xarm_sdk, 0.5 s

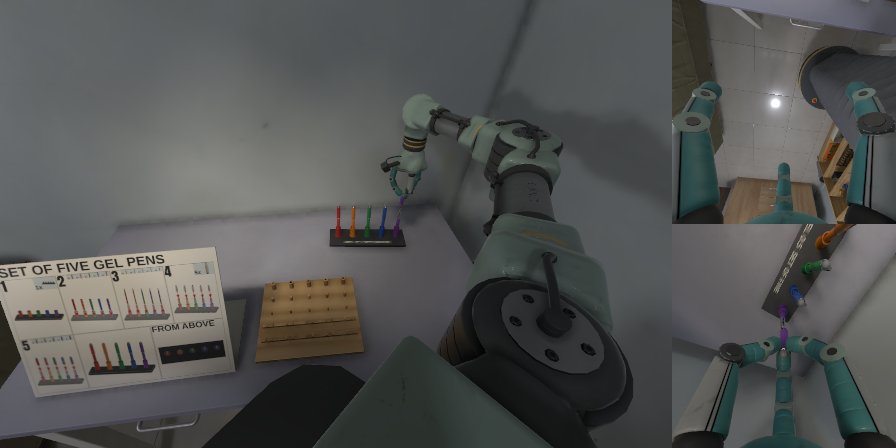R 409 -677 193, 0 0 -100, 71 -70 0, 7, tips 0 -12 146, 10 5 145, -10 5 146. L 359 268 370, 0 1 -100, 0 -100 -1, 142, tips 0 82 147, 71 -41 147, -71 -41 147. Base. Head -45 42. Camera 84 -61 668, 52 -52 -67, -71 -71 0
right.set_servo_cartesian([409.3, -677.1, 193.4, 179.8, -0.1, 45.4])
right.set_gripper_position(41)
right.move_thumb(0.0, -11.7, 145.7)
right.move_index(10.0, 5.2, 145.4)
right.move_middle(-10.0, 5.2, 146.2)
left.set_servo_cartesian([359.1, 267.7, 369.7, -179.7, -0.1, -0.2])
left.set_gripper_position(850)
left.move_thumb(0.0, 82.0, 146.6)
left.move_index(71.1, -41.0, 146.5)
left.move_middle(-71.1, -41.0, 146.5)
base.move(0.0, 0.0, 0.0)
head.move(-44.9, 42.1)

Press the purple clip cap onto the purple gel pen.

right.set_servo_cartesian([407.8, -674.4, 181.5, 180.9, 0.0, 44.9])
right.set_gripper_position(0)
right.move_thumb(0.0, -2.1, 140.6)
right.move_index(-0.5, -1.5, 139.2)
right.move_middle(2.1, -2.6, 139.1)
left.set_servo_cartesian([359.0, 267.9, 369.6, -179.7, -0.1, -0.2])
